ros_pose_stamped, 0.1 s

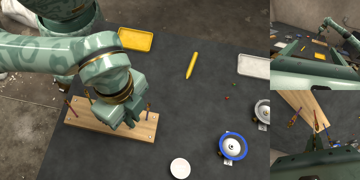R 736 -150 113, 27 7 -96, -28 96 0, 7. L 455 259 241, 67 -74 -10, -74 -67 6, 110. Camera 861 -239 627, -32 24 -92, 60 80 0
right_pose: {position: {x: 0.7364, y: -0.1500, z: 0.1129}, orientation: {x: -0.139, y: 0.980, z: 0.017, w: 0.140}}
right_gripper: {position: 0.0071}
left_pose: {position: {x: 0.4551, y: 0.2586, z: 0.2406}, orientation: {x: 0.687, y: -0.279, z: 0.604, w: 0.291}}
left_gripper: {position: 0.1100}

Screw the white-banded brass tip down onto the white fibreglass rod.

right_pose: {position: {x: 0.7358, y: -0.1522, z: 0.1131}, orientation: {x: 0.125, y: 0.982, z: -0.014, w: 0.139}}
right_gripper: {position: 0.0051}
left_pose: {position: {x: 0.4548, y: 0.2588, z: 0.2406}, orientation: {x: 0.687, y: -0.279, z: 0.604, w: 0.291}}
